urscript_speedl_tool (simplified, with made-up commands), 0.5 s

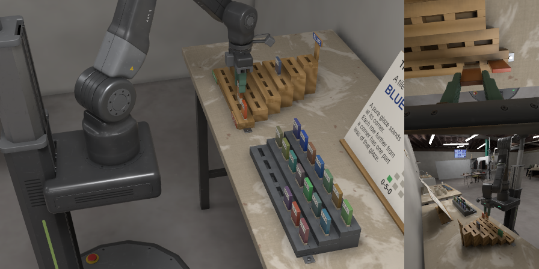R 92 878 1441, 0 100 0, 20 0 -98, 35. Base. Camera 1802, -2 59 80, 100 3 0

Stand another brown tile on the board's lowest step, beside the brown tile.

speedl(in_tool([-0.001, 0.004, 0.052, 0.00, 0.00, 0.00]), a=5)
rq_move(254)
set_base([0.000, 0.000, 0.000])
